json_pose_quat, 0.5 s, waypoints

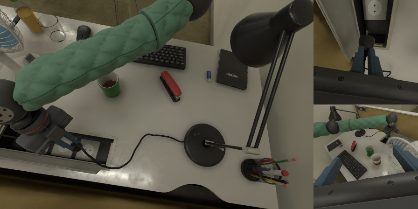R 506 -389 1267, 53 76 -38, 81 -58 -4, 110. L 987 -48 866, 22 33 -92, -94 31 -11, 10. Camera 1011 171 1350, -38 3 -92, -15 98 10
{"right": {"position": [0.506, -0.389, 1.267], "rotation": [0.270, -0.743, -0.370, -0.489], "gripper": 0.110}, "left": {"position": [0.987, -0.048, 0.866], "rotation": [0.191, -0.582, 0.787, 0.070], "gripper": 0.010}}

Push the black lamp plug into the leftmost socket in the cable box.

{"right": {"position": [0.506, -0.390, 1.267], "rotation": [0.270, -0.742, -0.371, -0.489]}, "left": {"position": [0.992, -0.065, 0.861], "rotation": [0.233, -0.559, 0.779, 0.166], "gripper": 0.000}}
